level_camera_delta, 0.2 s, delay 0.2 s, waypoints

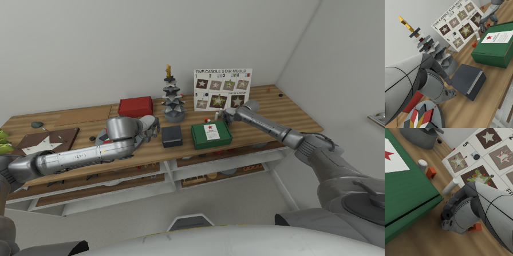R 242 677 618, 0 100 0, -55 0 83, 24, tips 15 29 134, 25 68 136, 7 69 135, -11 61 131. L -183 521 402, 5 99 13, -33 14 -94, 5, tips 16 -36 134, 17 -66 136, 7 -47 81, -11 -43 71. Base. Head -6 50. Camera 697, 0 77 64, 100 0 0

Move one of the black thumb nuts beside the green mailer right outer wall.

R500502500500500500486t501514497i498490497m500497499r500500500 L499500500500499500499t500500500i500500500m500501500r500500500 B500500500 E500500
